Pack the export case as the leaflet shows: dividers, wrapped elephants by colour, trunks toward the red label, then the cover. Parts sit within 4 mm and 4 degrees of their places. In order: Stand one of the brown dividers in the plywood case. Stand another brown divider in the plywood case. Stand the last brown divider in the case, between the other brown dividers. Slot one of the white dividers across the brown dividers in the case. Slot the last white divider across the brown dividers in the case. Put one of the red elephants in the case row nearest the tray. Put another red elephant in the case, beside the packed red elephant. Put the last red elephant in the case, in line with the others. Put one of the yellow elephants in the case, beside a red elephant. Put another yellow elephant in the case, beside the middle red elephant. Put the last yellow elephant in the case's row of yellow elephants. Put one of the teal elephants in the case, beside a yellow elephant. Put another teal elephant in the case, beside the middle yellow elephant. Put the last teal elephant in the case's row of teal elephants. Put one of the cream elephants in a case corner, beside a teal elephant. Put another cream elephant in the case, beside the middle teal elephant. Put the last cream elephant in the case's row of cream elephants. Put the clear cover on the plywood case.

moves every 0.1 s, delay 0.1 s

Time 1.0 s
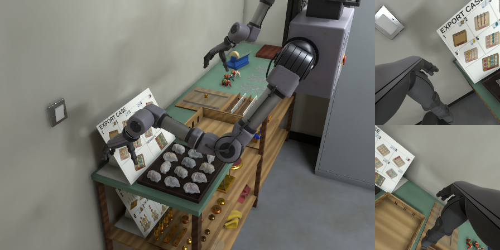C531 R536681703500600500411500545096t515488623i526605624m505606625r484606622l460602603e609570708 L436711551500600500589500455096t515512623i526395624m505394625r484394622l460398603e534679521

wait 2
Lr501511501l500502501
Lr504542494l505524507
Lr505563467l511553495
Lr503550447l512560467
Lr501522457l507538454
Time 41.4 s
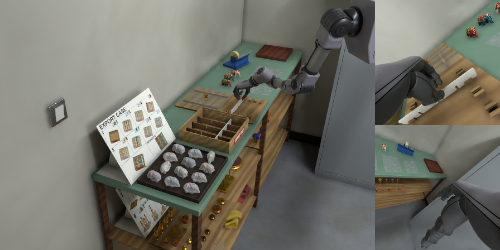C531 R755681791500600500477500597096t515488623i526605624m505606625r484606622l460602603e805570738 L580754761488599507586514451013t515467624i522439625m505439625r489460566l473463559e639690673

L500511500t500497500i500504500m500504500
hold
Li500504500m500505500
Lt500497500i500504500m500505500
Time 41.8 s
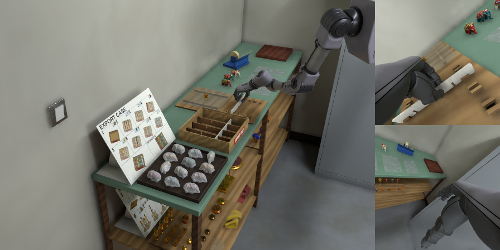C531 R755681791500600500477500597096t515488623i526605624m505606625r484606622l460602603e805570738 L580756761488599507586514451006t515464624i521443625m505444625r489460566l473463559e639690674

Li500504500m500505500
Lt500497500i500505500m500504500
Lt501494498i500503499m500503498
Lt503478491i499510495m500510494r500500498l500500498
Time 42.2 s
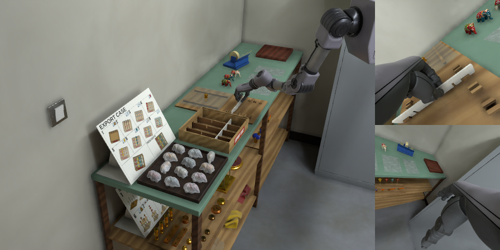C531 R755681791500600500477500597096t515488623i526605624m505606625r484606622l460602603e805570738 L580756761488599507586514451001t515463624i521447626m505448625r489460566l473463559e639690674

L500499500t505463480i499518491m500517489r500500497
L500493500t506461476i498520489m500519487l500500497
L500484500i498521489m500520487r500500497
L500474500t507462477r500500497l500500498
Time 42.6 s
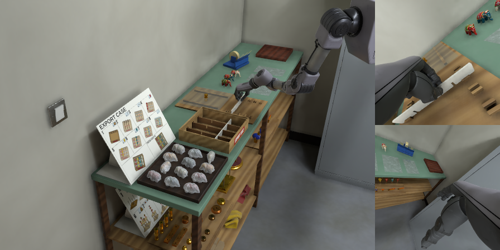C531 R755681791500600500477500597096t515488623i526605624m505606625r484606622l460602603e805570738 L580753761488599507586514451000t515460623i521447625m505448625r489460562l473462556e639690673

L500465500500502500500m500521487l500500498
L501463499500506500500i498522489r500499497l500500498
L502468496499512500500
L506474490499520499500r500499497l500499498
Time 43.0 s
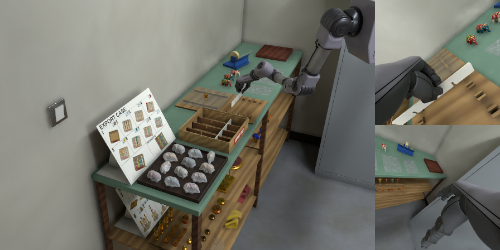C531 R755681791500600500477500597096t515488623i526605624m505606625r484606622l460602603e805570738 L580739760488599508581514444000t515460623i521447625m505448625r488459559l473462554e638691667

L511480486500524499500
L512489484500520500500
L510495487500513500500r500499499l500499499
L506499493
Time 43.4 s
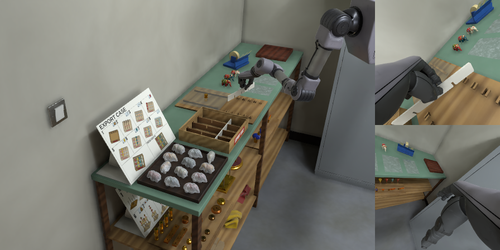C531 R755681791500600500477500597096t515488623i526605624m505606625r484606622l460602603e805570738 L585733754491599510563514423000t515460623i521447625m505448625r488458557l473461552e635693655

L502500498
Li498522488r500499499l500499499
hold
B500501501
B500506509
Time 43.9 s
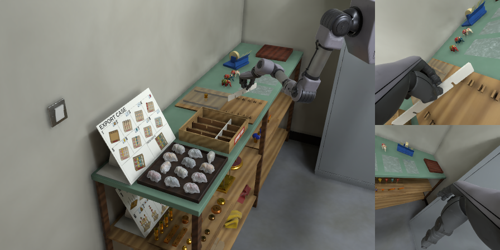C531 R755681791500600500477500597096t515488623i526605624m505606625r484606622l460602603e805570738 L585733754492599511562514423000t515460623i521447625m505448625r488457555l472460551e635693654

B501515525
B501525542
B501532555
B501538564
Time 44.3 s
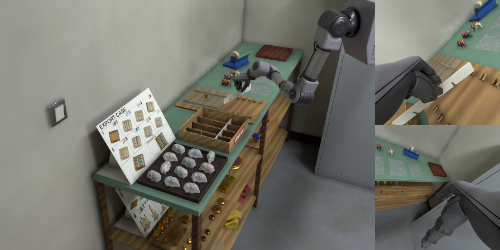C531 R736680793500600500469500595096t515488623i526605624m505606625r484606622l460602603e786570745 L570733741491599510568514428000t515460623i521447625m505448625r488457555l472460551e626693644

L500500499 B501540569
B501538565
B501534557
B502527545
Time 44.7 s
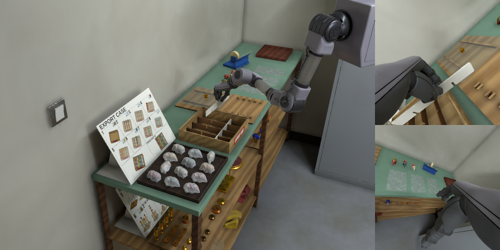C531 R692681791500600500451500587096t515488623i526605624m505606625r484606622l460602603e751570754 L539733708489599508581513443000t515460623i521447625m505448625r488457555l472460551e613693624

B501517529
B500506512
hold
hold
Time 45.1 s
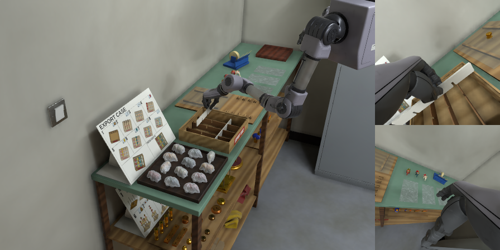C531 R676681788500600500445500584096t515488623i526605624m505606625r484606622l460602603e741570755 L529733694489599507585514449000t515460623i521447625m505448625r488457555l472460551e610693618

hold
hold
hold
L500501500
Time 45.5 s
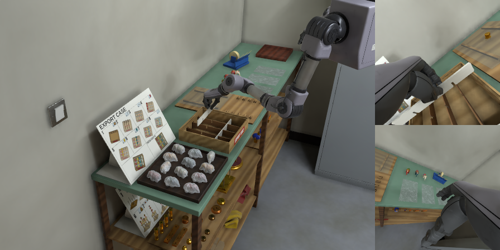C531 R677681789500600500445500584096t515488623i526605624m505606625r484606622l460602603e741570755 L530733695488599507585514449000t515460623i521447625m505448625r488457555l472460551e611693619

L499508498
L498515497500501501500
L499521497
L500524499500501501500
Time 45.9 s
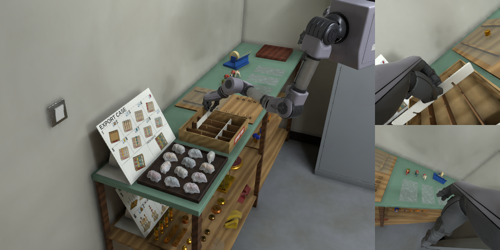C531 R676681788500600500445500584096t515488623i526605624m505606625r484606622l460602603e741570755 L529739694488599507584514448000t515460623i521447625m505448625r488457555l472460551e611693618

L500525500
L500524500
L500521500
L500519500
